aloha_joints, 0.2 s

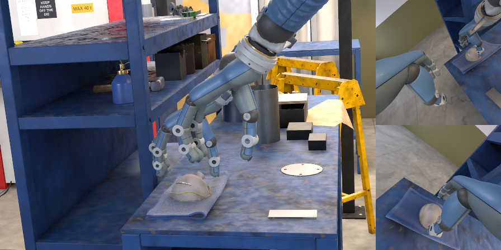R joints 121 1 13 72 124 17 -126, 907 -177 90, 1 0 -100, 100 -3 1, 128, tips 26 -2 198, 37 152 200, 7 152 200, -22 153 194. L joints 135 21 40 102 89 38 -108, 745 113 226, 0 0 -100, -99 13 0, 80, tips 26 -22 198, 37 -128 200, 7 -128 200, -22 -129 194. Torso joints 327. Camera 479 1440 600, 24 -94 -22, -97 -23 -8
[2.357, 0.361, 0.706, 1.783, 1.546, 0.667, -1.877, 0.52, 0.026, -0.022, 0.198, 0.037, -0.128, 0.200, 0.007, -0.128, 0.200, -0.022, -0.129, 0.194, 2.104, 0.011, 0.233, 1.264, 2.161, 0.298, -2.205, 0.83, 0.026, -0.002, 0.198, 0.037, 0.152, 0.200, 0.007, 0.152, 0.200, -0.022, 0.153, 0.194, 0.327]

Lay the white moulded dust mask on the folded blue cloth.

[2.358, 0.361, 0.707, 1.784, 1.545, 0.668, -1.876, 0.52, 0.026, -0.022, 0.198, 0.037, -0.128, 0.200, 0.007, -0.128, 0.200, -0.022, -0.129, 0.194, 2.223, 0.063, 0.266, 1.365, 2.171, 0.340, -2.245, 0.83, 0.026, -0.003, 0.198, 0.037, 0.152, 0.200, 0.007, 0.152, 0.200, -0.022, 0.153, 0.194, 0.326]
